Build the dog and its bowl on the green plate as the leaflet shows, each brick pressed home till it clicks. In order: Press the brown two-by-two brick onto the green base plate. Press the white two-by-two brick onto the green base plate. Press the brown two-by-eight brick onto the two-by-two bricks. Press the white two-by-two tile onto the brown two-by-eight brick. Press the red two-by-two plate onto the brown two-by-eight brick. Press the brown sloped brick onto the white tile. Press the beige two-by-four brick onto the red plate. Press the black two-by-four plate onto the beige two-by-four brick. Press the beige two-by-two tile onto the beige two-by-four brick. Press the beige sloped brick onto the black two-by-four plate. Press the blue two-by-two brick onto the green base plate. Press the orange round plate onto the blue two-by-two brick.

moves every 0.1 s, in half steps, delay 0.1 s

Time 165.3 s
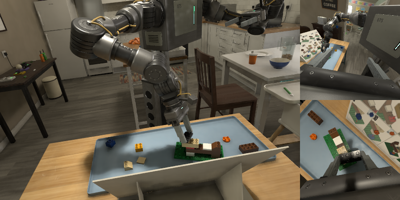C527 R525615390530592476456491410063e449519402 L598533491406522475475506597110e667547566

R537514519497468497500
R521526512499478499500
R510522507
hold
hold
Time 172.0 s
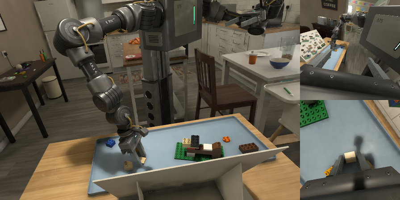C527 R478640389528596491470500405034e431519414 L598533491406522475475506597110e667547566

hold
hold
hold
R504466501
R511432503499500499500
R534412505496498496500
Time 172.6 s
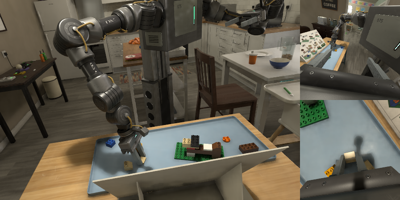C527 R479636389528596491470500405031e428517417 L598533491406522475475506597110e667547566

R561416509493496496500
R591432510493494496500
R609454511493496496500
R618470511493496496500
R616474512493496496500
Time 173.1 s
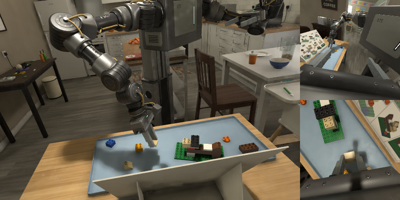C527 R498619392532594486472495404031e430516415 L598533491406522475475506597110e667547566

R618476513493496496500
R612484514493496496500e578516448
R579506510e567514459
R545522505497498497500e548514477
R516522501
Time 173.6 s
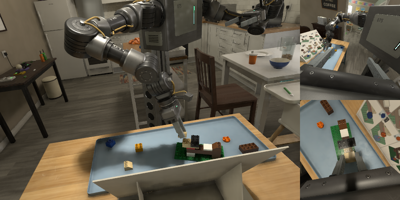C527 R523616394534592482475490404031e446520404 L598533491406522475475506597110e667547566

R501510501
hold
hold
hold
hold
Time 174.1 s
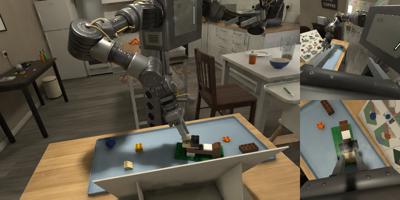C527 R524618394535592482475490404031e447521404 L598533491406522475475506597110e667547566

R500506500
R499512499
R500512500
R500508500
R501504499
